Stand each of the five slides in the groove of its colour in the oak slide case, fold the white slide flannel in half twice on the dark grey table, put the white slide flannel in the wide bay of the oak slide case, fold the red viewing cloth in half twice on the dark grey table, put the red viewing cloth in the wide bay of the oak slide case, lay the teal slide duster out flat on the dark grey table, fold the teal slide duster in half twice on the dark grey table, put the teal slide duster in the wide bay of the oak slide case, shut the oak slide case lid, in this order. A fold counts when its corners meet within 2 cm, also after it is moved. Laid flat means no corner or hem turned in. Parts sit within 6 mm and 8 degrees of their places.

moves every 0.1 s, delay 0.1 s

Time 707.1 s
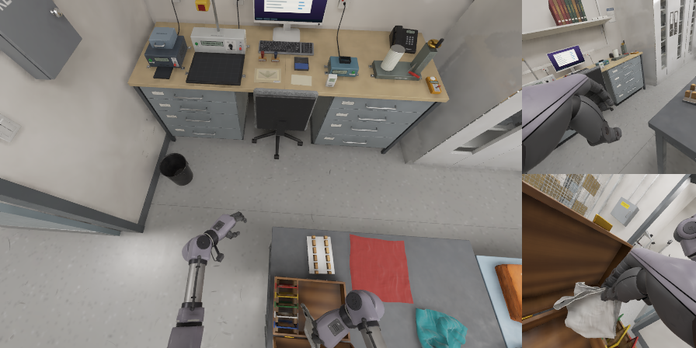C566 R549719196473594480424466444000t513538626i521552626m505552626r488543556l472540551e576635158 L476722289547588510462530413043t515482624i523424625m505424625r489460566l473463559e451652192

hold
hold
hold
hold
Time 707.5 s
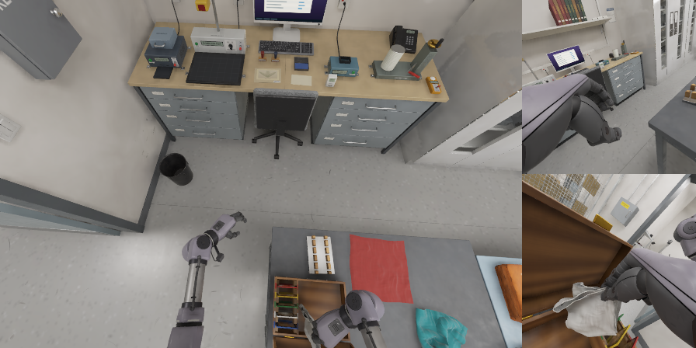C566 R549719196473594480424466444000t513538626i521552626m505552626r488543556l472540551e576635158 L476722289547588510462530413043t515482624i523424625m505424625r489460566l473463559e451652192

hold
hold
hold
hold
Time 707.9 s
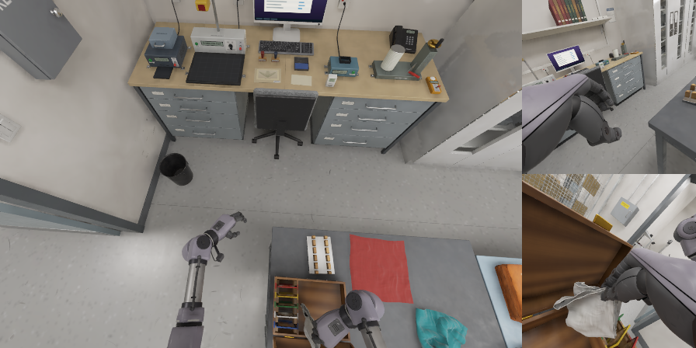C566 R549719196473594480424466444000t513538626i521552626m505552626r488543556l472540551e576635158 L476722289547588510462530413043t515482624i523424625m505424625r489460566l473463559e451652192

hold
hold
hold
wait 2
R504497504501505497500
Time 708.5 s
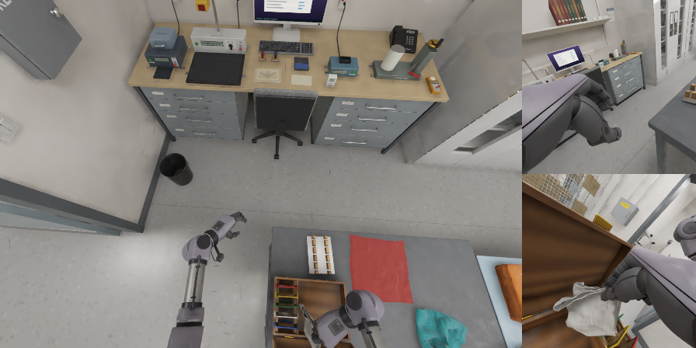C566 R549719196473594480424466444000t513538626i521552626m505552626r488543556l472540551e576635158 L476722289547588510462530413043t515482624i523424625m505424625r489460566l473463559e451652192

R508494507503509495500
R511492508503510494500
R510492509503510494500
R510493509504510493500
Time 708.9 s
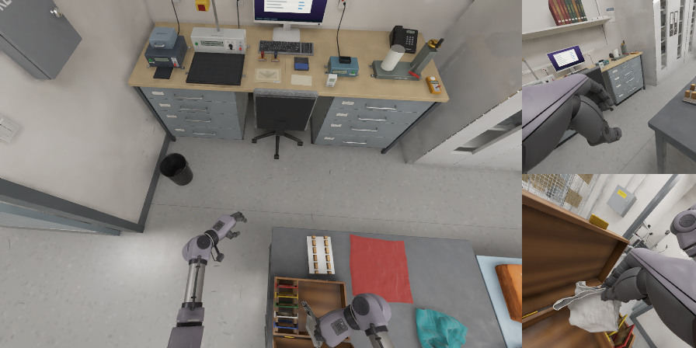C566 R552717198477596485417472451000t513538626i521552626m505552626r488543556l472540551e581631156 L476722288547588510462530413043t515482624i523424625m505424625r489460566l473463559e450652192

R510493509504511493500
R510493509503510493500
R510493509503510493500
R510493509504510494500
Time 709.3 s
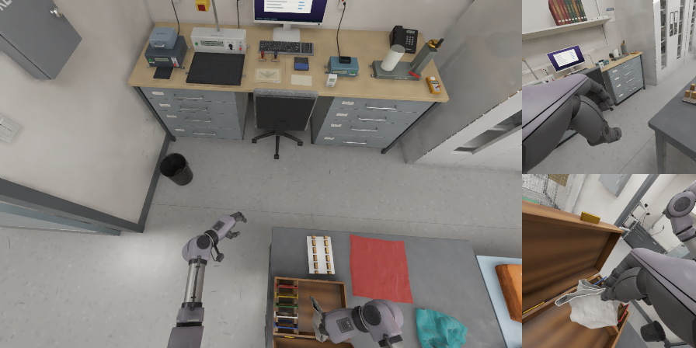C566 R557714203485599492408484464000t513538626i521552626m505552626r488543556l472540551e589625153 L476722289547588510462530413043t515482624i523424625m505424625r489460566l473463559e450652192

R510493508503511494500
R508495508501512493500
R505498508500514493500
R505500508499515493500
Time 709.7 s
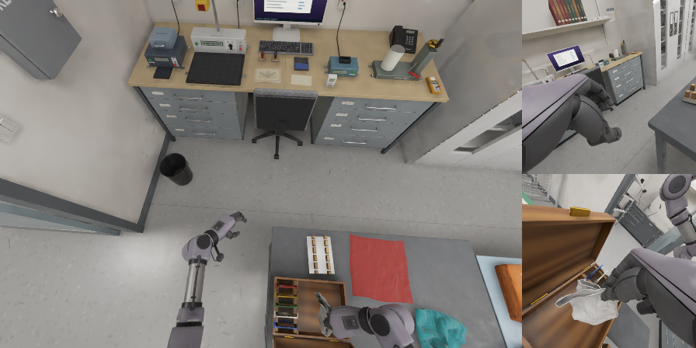C566 R561711207494600497402494479000t513538626i521552626m505552626r488543556l472540551e595619151 L476722289547588510462530413043t515482624i523424625m505424625r489460566l473463559e450652192

R505501507499515494500
R505500507499515494500
R505500507499515493500
R505500508499515493500
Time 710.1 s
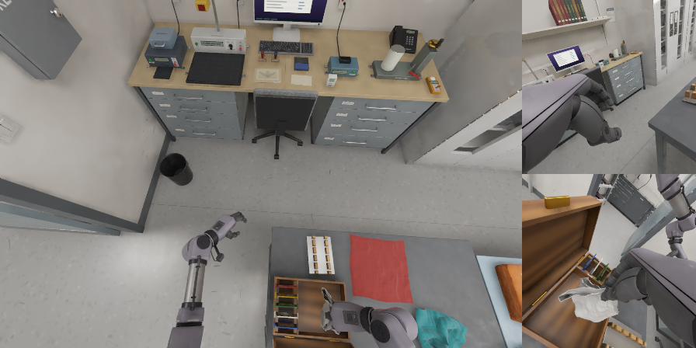C566 R563711210503600496400503501000t513538626i521552626m505552626r488543556l472540551e595617149 L476722289547588510462530413043t515482624i523424625m505424625r489460566l473463559e451652192

R504500508499515493500
R505500507499515493500
R505500507499515494500
R505500507499515494500
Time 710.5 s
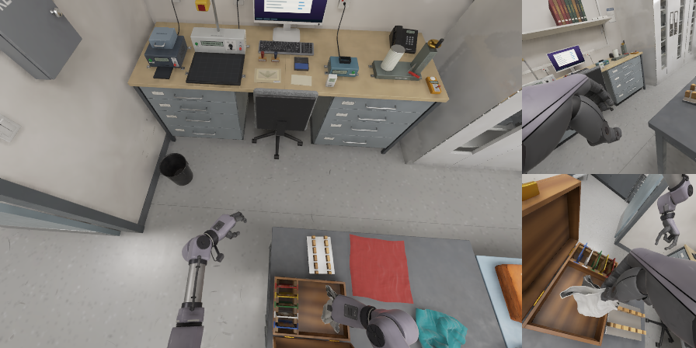C566 R566711213512599492404514524000t513538626i521552626m505552626r488543556l472540551e590617147 L476722289547588510462530413043t515482624i523424625m505424625r489460566l473463559e451652192

R506500508499515493500
R505500508499515493500
R505500508499515493500
R505500508498515493500
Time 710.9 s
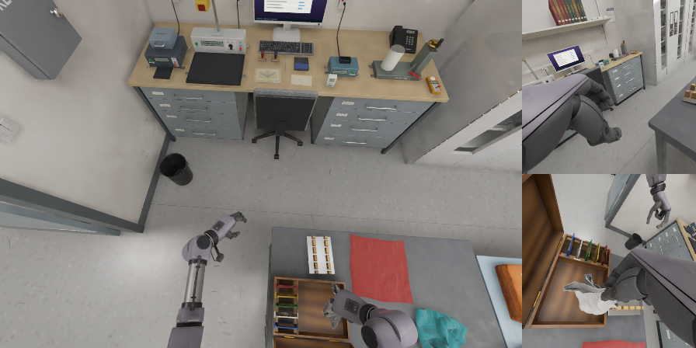C566 R569711216519597487413523544000t513538626i521552626m505552626r488543556l472540551e585618145 L476722289547588510462530413043t515482624i523424625m505424625r489460566l473463559e451652192

R505501507498516493500
R504501506497515495500
R502501503496515496500
R502501504495515497500
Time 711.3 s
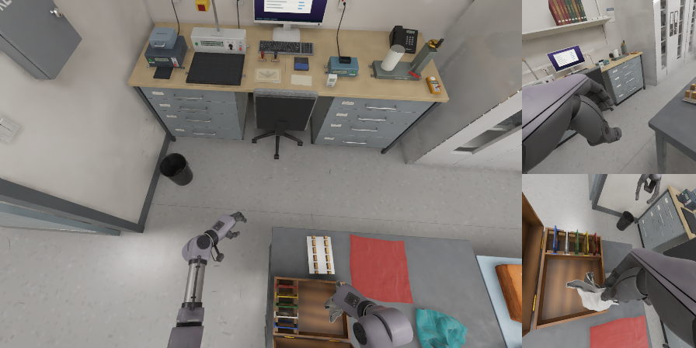C566 R571711219523595478428532562000t513538626i521552626m505552626r488543556l472540551e578622145 L476722288546588510462530413043t515482624i523424625m505424625r489460566l473463559e451652192

R501501503495515497500
R502501503495515497500
R501501503495515497500
R502501503495516497500
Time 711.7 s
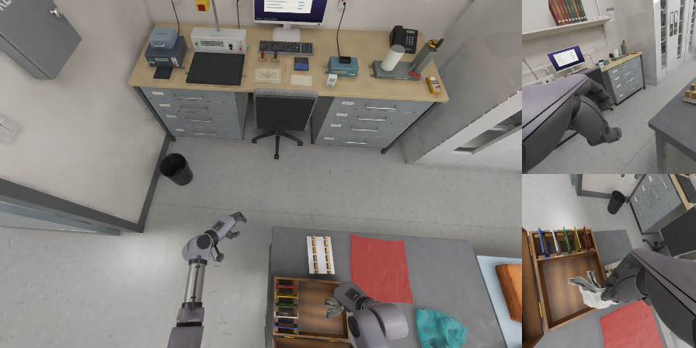C566 R571712220521592466445540574000t513538626i521552626m505552626r488543556l472540551e573625146 L476722289546588510462530413043t515482624i523424625m505424625r489460566l473463559e451652192

R502501503495515497500
R502501502495515497500
R501501503495516497500
R502501503495515497500
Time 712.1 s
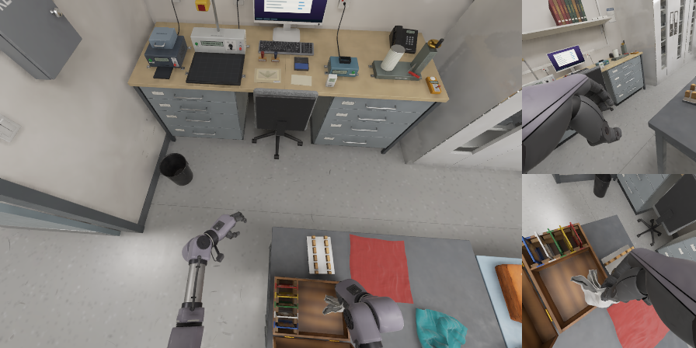C566 R572712220515588455466548581000t513538626i521552626m505552626r488543556l472540551e569629149 L476722289546588510462530413043t515482624i523424625m505424625r489460566l473463559e451652192

R502501503495515497500
R502501502494515497500
R502501502495514498500
R501501502497509498500
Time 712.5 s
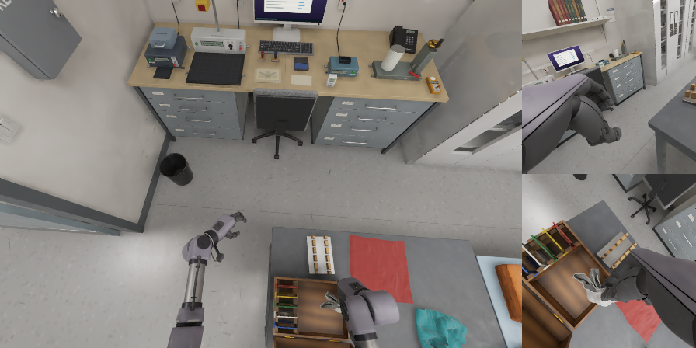C566 R572712221508583445487555582000t513538626i521552626m505552626r488543556l472540551e567632152 L476722289546588510462530413043t515482624i523424625m505424625r489460566l473463559e451652192

R501500501499503499500
hold
R501500499
hold
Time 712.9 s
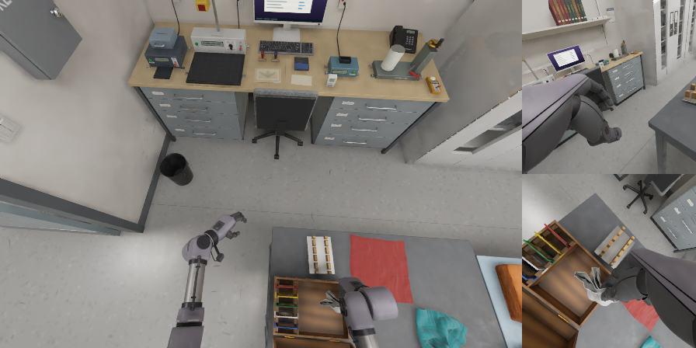C566 R573713222504582443494557582000t513538626i521552626m505552626r488543556l472540551e567633154 L476722289547588510462530413043t515482624i523424625m505424625r489460566l473463559e451652192

hold
hold
hold
hold
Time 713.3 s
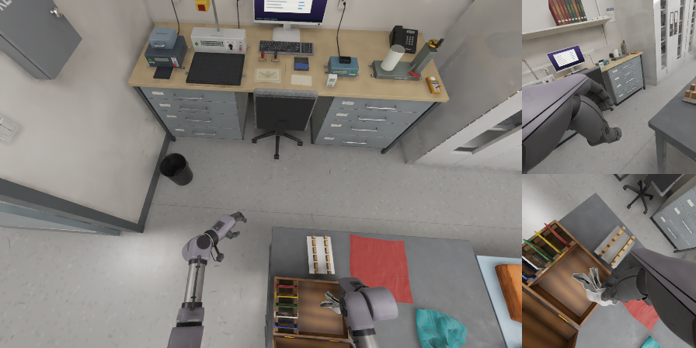C566 R573713222504582443494557582000t513538626i521552626m505552626r488543556l472540551e567633153 L476722289547588510462530413043t515482624i523424625m505424625r489460566l473463559e451652192

hold
R498501498498507501500
R497503495495513502500
R497504494494515502500
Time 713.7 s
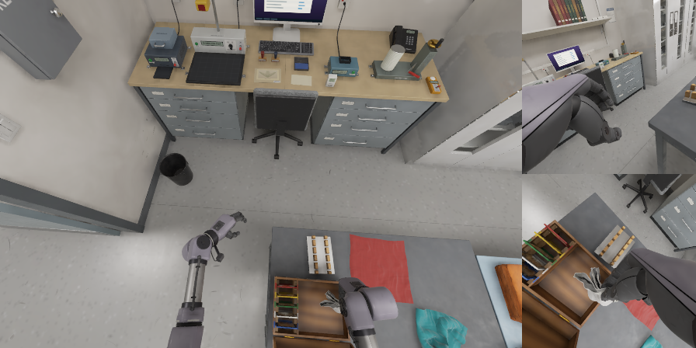C566 R572713221502581442497558581000t513538626i521552626m505552626r488543556l472540551e567633154 L476722289546588510462530413043t515482624i523424625m505424625r489460566l473463559e451652192

R497503494494516501500
R496503494494516501500
R497503494495516502500
R497503494495516502500
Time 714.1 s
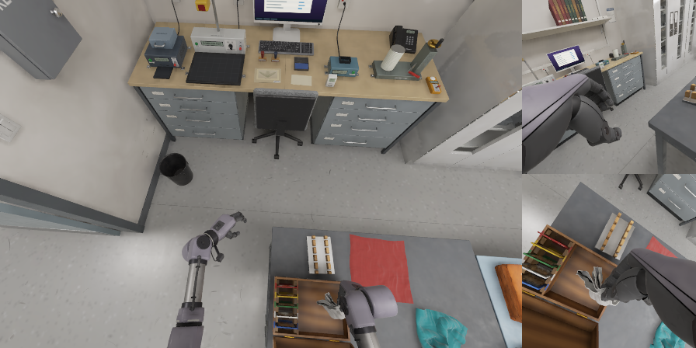C566 R570714218485575436514566574000t513538626i521552626m505552626r488543556l472540551e569634155 L476722289546588510462530413043t515482624i523424625m505424625r489460566l473463559e451652192

R497504493494516502500
R496504493494515502500
R497503493494515501500
R497503493494516501500
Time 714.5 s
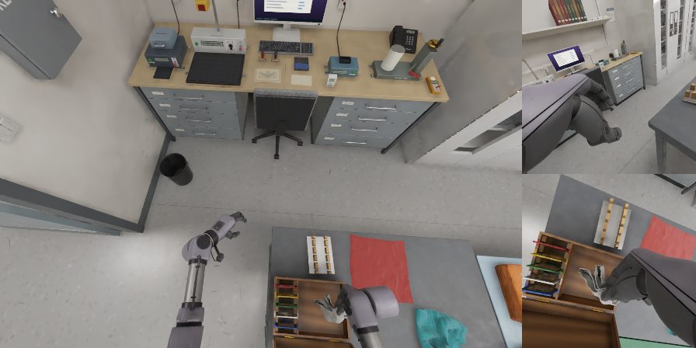C566 R568715215468570436528572563000t513538626i521552626m505552626r488543556l472540551e572633155 L476722289546588510462530413043t515482624i523424625m505424625r489460566l473463559e451652192

R496504493495515502500
R494504491496511502500
R492504490497509502500
R490504490498507502500
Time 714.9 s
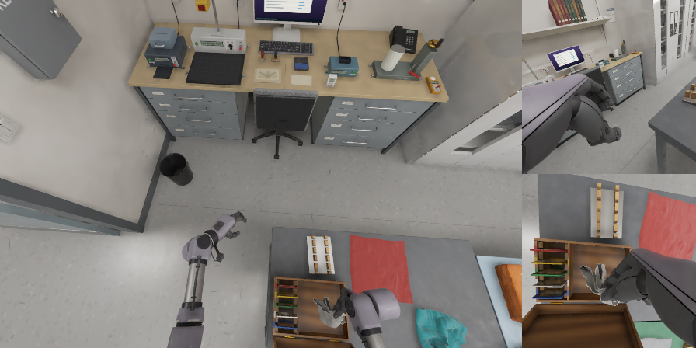C566 R566717212453564439539577551000t513538626i521552626m505552626r488543556l472540551e574632154 L476722289547588510462530413043t515482624i523424625m505424625r489460566l473463559e451652192

R490504490498507502500
R490505490498507502500
R490505490498507502500
R490505489498507502500
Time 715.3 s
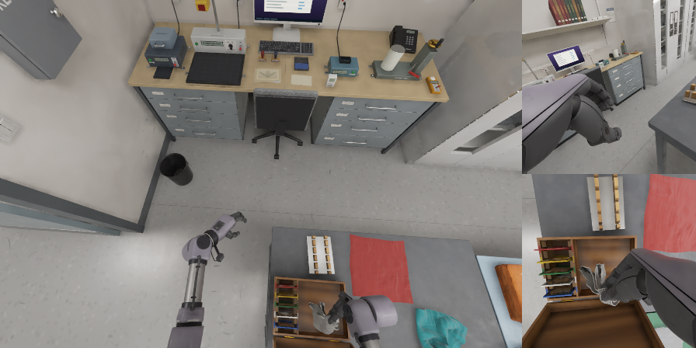C566 R561719208445560443542580544000t513538626i521552626m505552626r488543556l472540551e572631152 L476722289546588510462530413043t515482624i523424625m505424625r489460566l473463559e451652192

R491504490498507502500
R494502494
hold
R500500500
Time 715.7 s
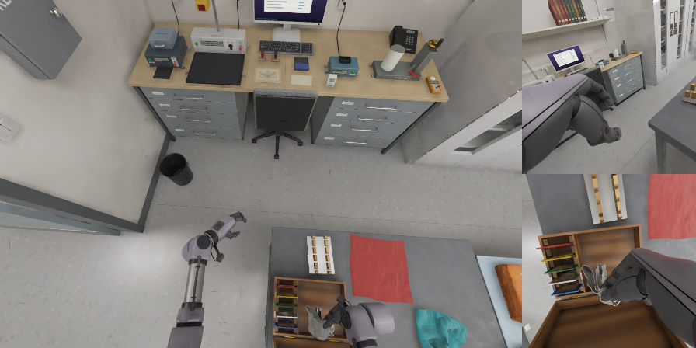C566 R557720204438557446543582538000t513538626i521552626m505552626r488543556l472540551e569630150 L476722289547588510462530413043t515482624i523424625m505424625r489460566l473463559e451652192

hold
hold
hold
hold
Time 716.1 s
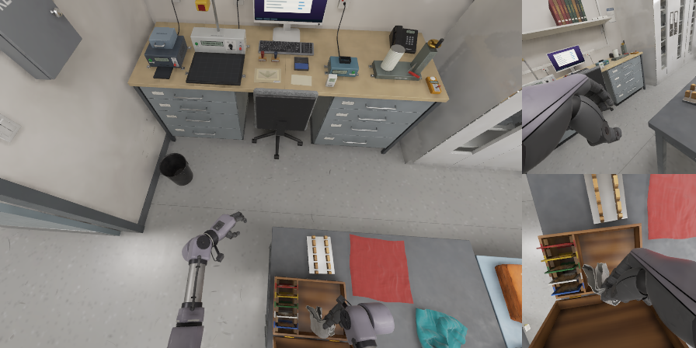C566 R557720204438558446543582538000t513538626i521552626m505552626r488543556l472540551e569630150 L476722289547588510462530413043t515482624i523424625m505424625r489460566l473463559e451652192

hold
hold
hold
hold
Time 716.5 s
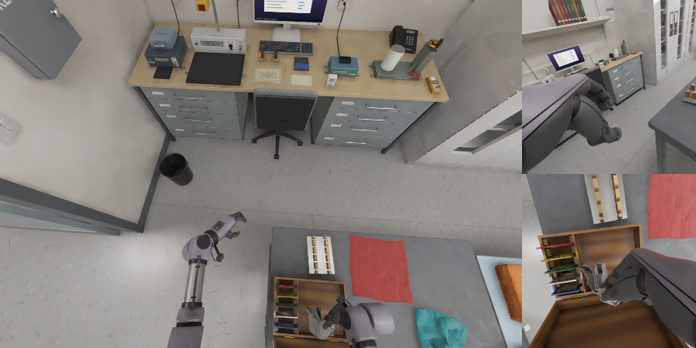C566 R557720204438558446543582538000t513538626i521552626m505552626r488543556l472540551e569630150 L476722289547588510462530413043t515482624i523424625m505424625r489460566l473463559e451652192

hold
hold
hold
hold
